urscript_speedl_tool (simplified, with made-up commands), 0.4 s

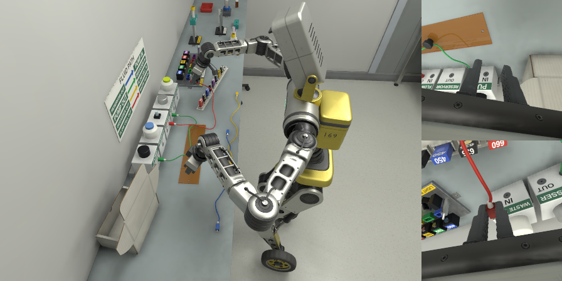R -114 893 1296, -39 91 14, -35 0 -94, 13. L -101 889 701, -36 91 22, -51 0 -86, 32. Base. Camera 1047, -2 72 69, 100 3 0

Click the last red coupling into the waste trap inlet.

right: speedl(in_tool([-0.061, 0.002, 0.090, -0.20, 0.00, -0.46]), a=5)
right: rq_move(255)
left: speedl(in_tool([0.000, 0.000, 0.000, 0.00, 0.00, 0.00]), a=5)
left: rq_move(181)
set_base([0.000, 0.000, 0.000])
